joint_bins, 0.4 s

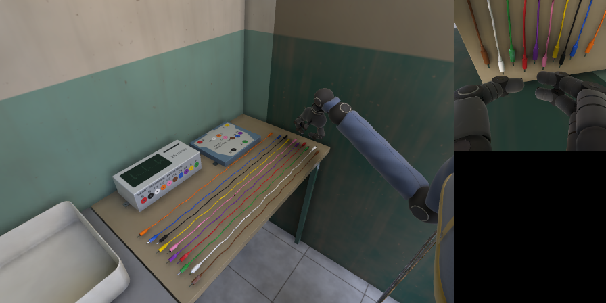R joints 0 12 26 111 -6 -96 -10, 624 -631 83, 24 -33 -91, 95 -9 29, 19, tips 0 -22 159, 15 20 160, -15 20 160. Torso joints 931. Base. Camera 309 452 778, 48 -64 -60, -81 -59 -2

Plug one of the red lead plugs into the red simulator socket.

149 123 143 103 122 101 106 32 128 128 128 128 128 128 128 128 128 128 128 128 128
